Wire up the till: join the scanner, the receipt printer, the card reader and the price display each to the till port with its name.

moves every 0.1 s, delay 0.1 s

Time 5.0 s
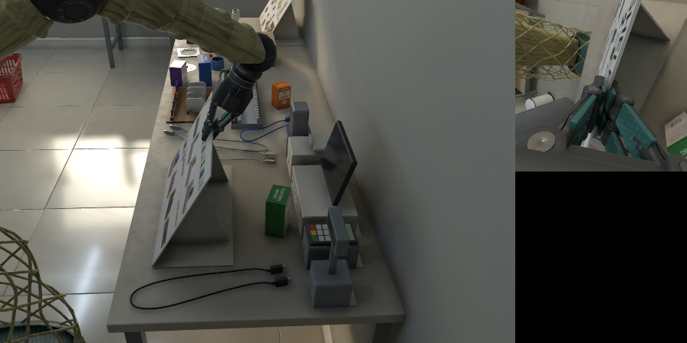C536 R471652504450587499587550502003e431543425

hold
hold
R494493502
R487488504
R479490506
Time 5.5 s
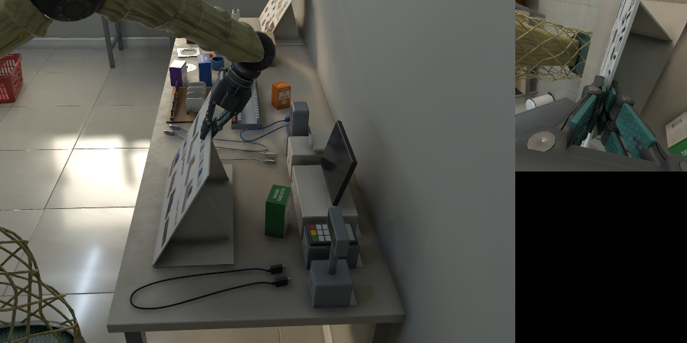C536 R469651505451587499587549502003e431542424

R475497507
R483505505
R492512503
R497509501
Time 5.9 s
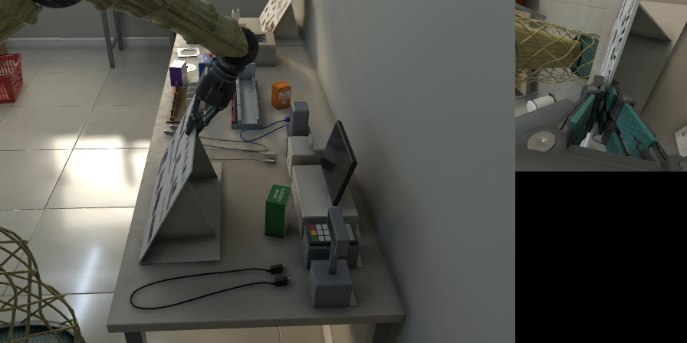C536 R461650507451587499587549502005e428538425

R499503500
hold
hold
R500500500500500500524
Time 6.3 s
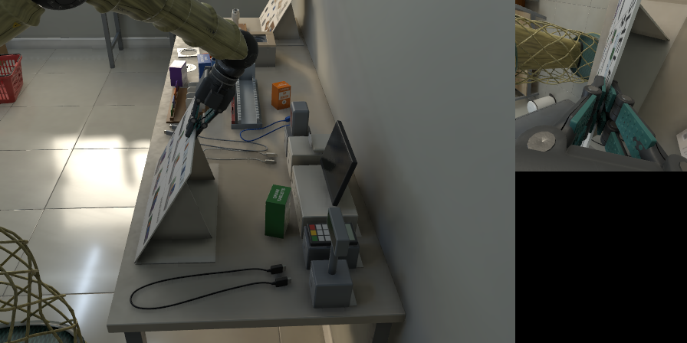C536 R461652508450587499587550501003e428539425

R502496500
R508484501
R515472500500500500540
R522468499499501499540
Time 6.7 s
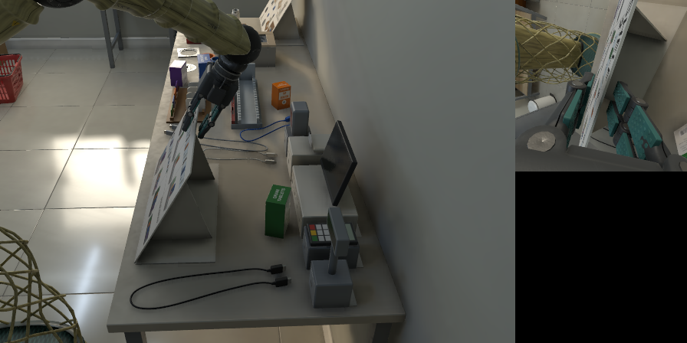C536 R463647508450587499587550501033e428538425

R527470498498505498540
R531483494494515495536
R532497490491524491500
R533505488490529489500e493490506
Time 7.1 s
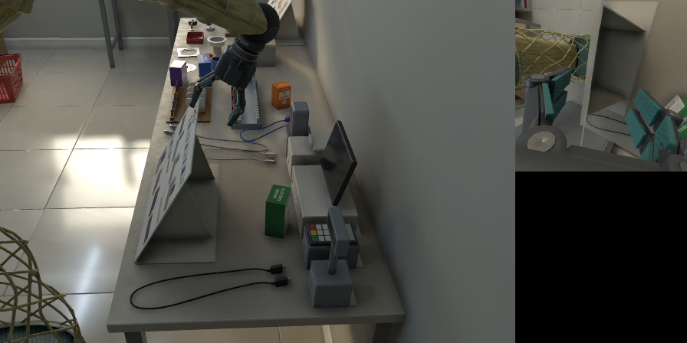C536 R476637505455589501588544484097e426535426

R534508487490530489500
R535510486491530490500
R535511487492531490500
R534512487493531489500
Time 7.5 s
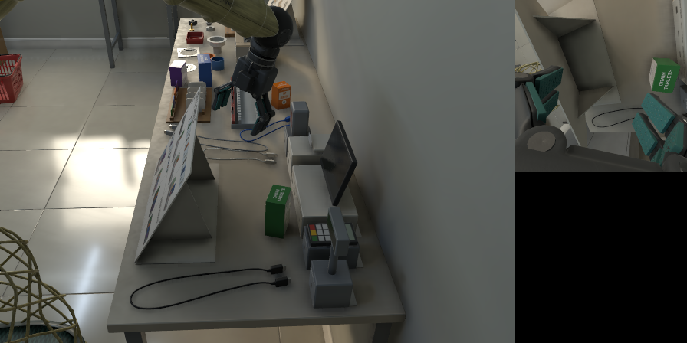C536 R491641499470595504576526441102e423531430

R532515487493531489500
R526523487493532491500
R521533488494532493500
R518540488494532494500
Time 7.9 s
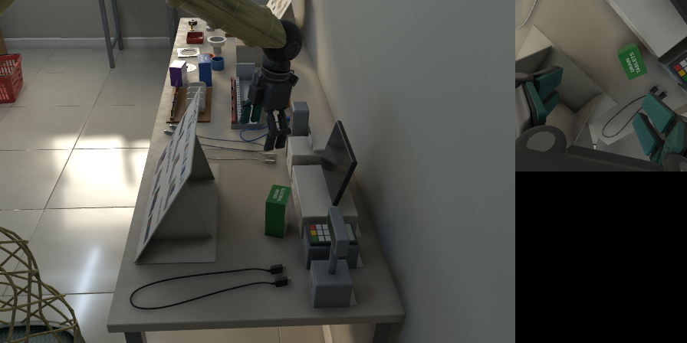C536 R502647494484599504547512412102e422531438

R516542489495532494500
R515542489496533494500
R514541489496532493500
R512534490497526494500
